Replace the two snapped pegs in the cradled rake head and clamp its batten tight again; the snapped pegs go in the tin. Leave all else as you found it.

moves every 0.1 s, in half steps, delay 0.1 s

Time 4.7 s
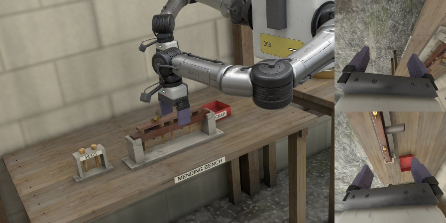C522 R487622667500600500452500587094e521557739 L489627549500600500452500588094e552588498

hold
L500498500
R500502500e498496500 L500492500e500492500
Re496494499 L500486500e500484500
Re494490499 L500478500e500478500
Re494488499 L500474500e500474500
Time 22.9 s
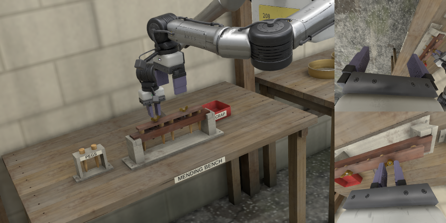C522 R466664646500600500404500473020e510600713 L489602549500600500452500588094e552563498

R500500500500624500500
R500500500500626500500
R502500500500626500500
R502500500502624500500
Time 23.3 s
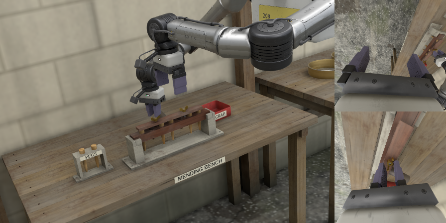C522 R466663646500600500419500558020e515607711 L489602549500600500452500588094e552563498

R500500498502624500500
R500500498500624500500
R500502500500624500500
R500502502500624500500e539550462
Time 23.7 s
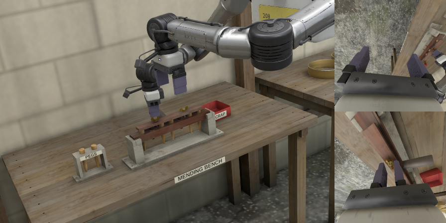C522 R466663646500600500494500600020e521615707 L489602549500600500452500588094e552563498

R500500500500624500500
R500500498500624500500
R500500498502624500500
R500500500502624500500
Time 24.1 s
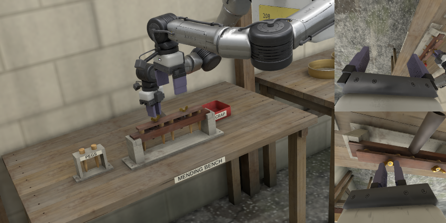C522 R466663646500600500574500568020e529625698 L489602549500600500452500588094e552563498

R500500500500624502500
R500500500500624502500
R500500498502624500500e532534427
R500500498502624500500
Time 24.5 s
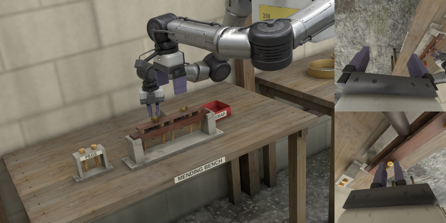C522 R467664646500600500599500485020e537633685 L489602549500600500452500588094e552563498

R498502498502620500500
R500510498500602500500
R500516498500578500480e523512424
R500514500500544502500e518508441 L500500500
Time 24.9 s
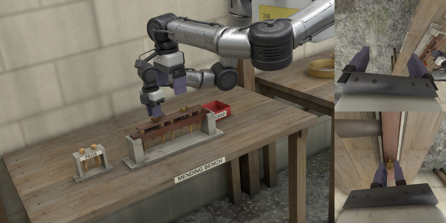C522 R467665646500600500559499419020e542639668 L489602549500600500452500588094e552563498

R500510500e511504462
R498506500502502500500
hold
hold
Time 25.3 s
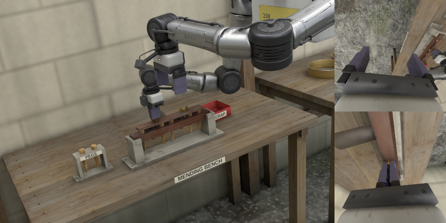C522 R467667646500600500548500412004e545640659 L489602549500600500452500588094e552563498

R500500500
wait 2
R500500500500450500500
R500500500500400500500
R498500500500374500500e477486592
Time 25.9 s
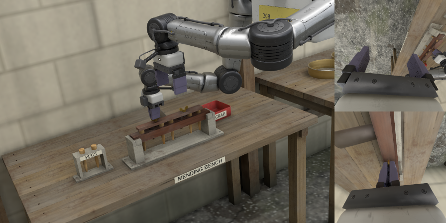C522 R467667646500600500558500418003e545640661 L489602549500600500452500588094e552563498

R498500500500374500500
R498500502500374500500
R500500500500374500500e468468585
R500500500500374500500
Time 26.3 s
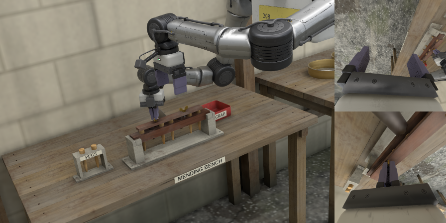C522 R467667646500600500600500494003e540636679 L489602549500600500452500588094e552563497

R500500502500374500500
R500500502500374500500
R500500502500372500500
R500500502500372500500
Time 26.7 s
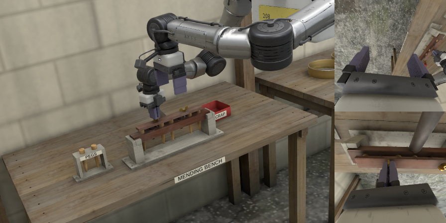C522 R466667646500600500567500574003e532628694 L489602549500600500452500588094e552563497

R500500502500374500500
R500500502500374500500
R500500502500374500500
R500500502502374500500
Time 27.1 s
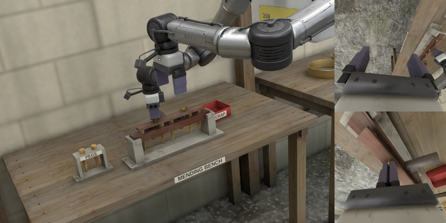C522 R466666646500600500484500599003e524619704 L489602549500600500452500588094e552563497

R500500502502374500500
R500500502500372500500
R500500502500374500500
R500500502500374500500
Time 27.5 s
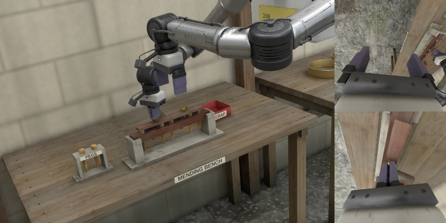C522 R467666646500600500413500549003e517610709 L489602549500600500452500588094e552563498

R500500500500374500500
R500500500500374500500
R500500502500374500500
R500500502500374500500
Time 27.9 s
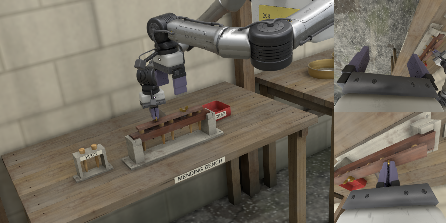C522 R467666646500600500407500462003e512603712 L489602549500600500452500588094e552563498

R500500502500374500500
R500500500500374500500
R500500502500374500500
R500500502500374500500
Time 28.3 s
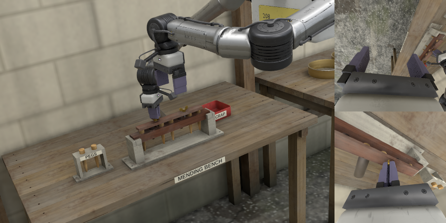C522 R467666646500600500472500404003e508597713 L489602549500600500452500588094e552563498

R500500502500374500500
R500500502500374500500
R500500502500382500500
R500496500500424500500
